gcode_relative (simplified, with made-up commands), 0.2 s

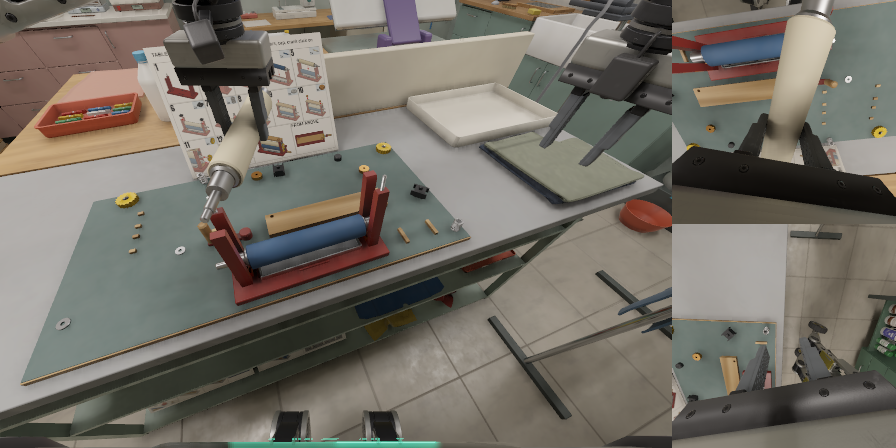R 420 -330 1119, 0 0 -100, -82 -57 0, 43. L 470 140 1114, 0 1 -100, 1 100 1, 43. Base. Head 0 50. Camera 118 0 1311, 64 0 -77, 0 -100 0

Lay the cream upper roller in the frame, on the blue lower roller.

T2 G91 G1 X-4.7 Y-22.3 Z5.5 A0.0 B0.0 C-15.9 S32.8
